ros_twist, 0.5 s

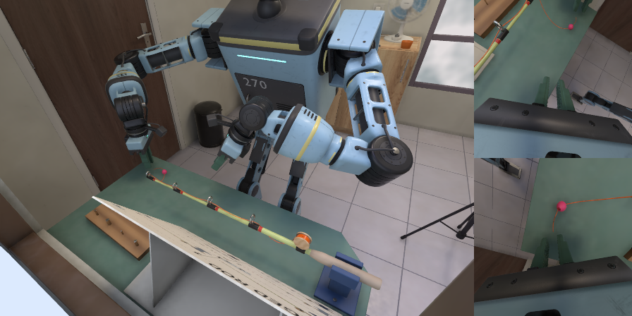R 488 -261 32, 0 0 -100, 83 56 0, 18. L 437 6 98, 20 -53 -83, -94 -35 -1, 16. Base. Camera 874 391 562, -64 -46 -61, -55 84 -5

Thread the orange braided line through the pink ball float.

right_twist: {linear: {x: -0.025, y: -0.016, z: 0.056}, angular: {x: 0.35, y: 0.06, z: -0.49}}
right_gripper: {position: 0.018}
left_twist: {linear: {x: 0.000, y: 0.000, z: 0.000}, angular: {x: 0.00, y: 0.00, z: 0.00}}
left_gripper: {position: 0.016}
cmd_vel: {linear: {x: 0.000, y: 0.000}, angular: {z: 0.000}}
